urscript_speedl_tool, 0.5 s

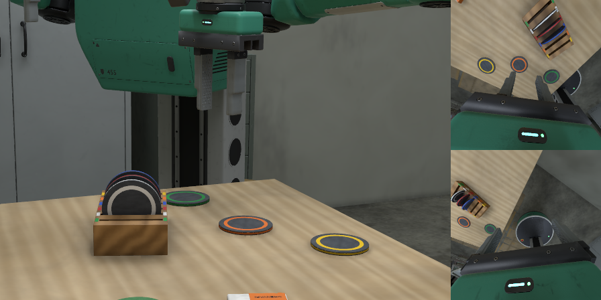R -334 40 1131, 0 100 0, -89 0 45, 110. L -5 148 988, 0 100 0, -72 0 69, 44. Camera 322, 0 21 98, 100 -2 0

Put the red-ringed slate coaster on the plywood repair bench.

speedl(in_tool([0.000, 0.000, 0.000, 0.00, 0.00, 0.00]), a=5) # right
rq_move(0) # right
speedl(in_tool([0.142, 0.060, 0.045, -0.01, 0.00, 0.70]), a=5) # left
rq_move(221) # left
